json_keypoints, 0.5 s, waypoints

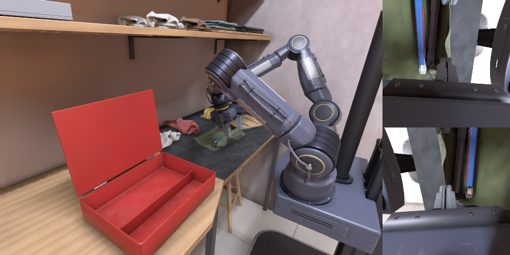R 404 -125 72, -24 18 -95, 97 -7 -25, 2. L 415 -11 70, -27 -13 -95, -96 14 26, 2. Base. Camera 57 845 471, 51 -77 -38, -83 -56 2
{"right": {"points": [432.0, -146.3, 186.4, 393.1, -123.9, 74.5, 414.1, -125.4, 69.0]}, "left": {"points": [447.7, 3.6, 184.0, 404.1, -9.9, 72.4, 425.4, -13.1, 66.7]}, "base": [0.0, 0.0, 0.000]}

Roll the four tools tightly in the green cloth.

{"right": {"points": [454.8, -135.4, 195.1, 406.5, -123.8, 85.4, 425.6, -125.7, 78.6]}, "left": {"points": [467.9, -10.4, 185.6, 417.9, -11.4, 75.9, 438.7, -14.2, 68.7]}, "base": [0.0, -0.2, 0.000]}
